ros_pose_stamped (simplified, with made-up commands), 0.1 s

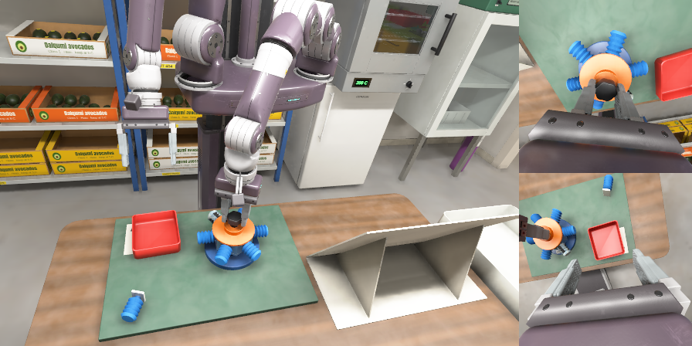R 248 -362 215, 40 -8 -91, -22 -98 -1, 94. L 396 -201 119, 0 -1 -100, -58 -81 1, 36. Base. Camera 876 -432 656, -69 40 -60, 42 90 12
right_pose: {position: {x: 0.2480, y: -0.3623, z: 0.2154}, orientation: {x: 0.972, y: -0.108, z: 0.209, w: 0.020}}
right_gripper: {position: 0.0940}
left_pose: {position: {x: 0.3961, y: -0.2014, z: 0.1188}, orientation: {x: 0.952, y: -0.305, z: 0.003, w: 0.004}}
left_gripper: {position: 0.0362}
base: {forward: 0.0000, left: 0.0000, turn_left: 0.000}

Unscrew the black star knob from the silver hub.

right_pose: {position: {x: 0.2483, y: -0.3621, z: 0.2154}, orientation: {x: 0.972, y: -0.108, z: 0.209, w: 0.020}}
left_pose: {position: {x: 0.3965, y: -0.2006, z: 0.1188}, orientation: {x: 0.978, y: -0.208, z: 0.003, w: 0.003}}
left_gripper: {position: 0.0263}
base: {forward: 0.0000, left: -0.0001, turn_left: 0.000}
